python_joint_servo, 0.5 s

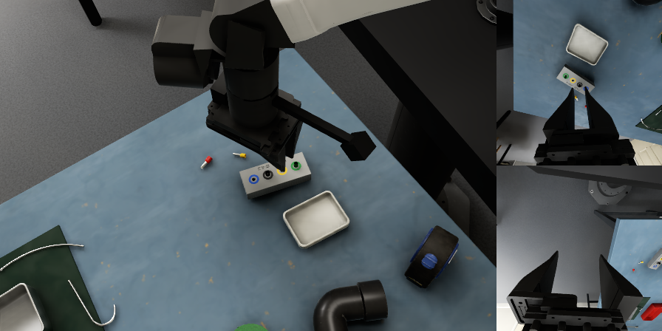R joints -1 0 100 77 89 -1, 302 -301 192, 5 1 -100, -1 100 1, 75. L joints 33 36 74 66 88 -24, 403 95 99, 3 -6 -100, 84 55 0, 20. Camera 527 365 635, -13 -47 -88, -89 43 -10
right.servo_j([-0.012, 0.007, 1.747, 1.336, 1.557, -0.018])
right.gripper.move(0.075)
left.servo_j([0.572, 0.624, 1.299, 1.160, 1.541, -0.420])
left.gripper.move(0.020)

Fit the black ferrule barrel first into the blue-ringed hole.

left.servo_j([0.608, 0.683, 1.272, 1.126, 1.516, -0.706])
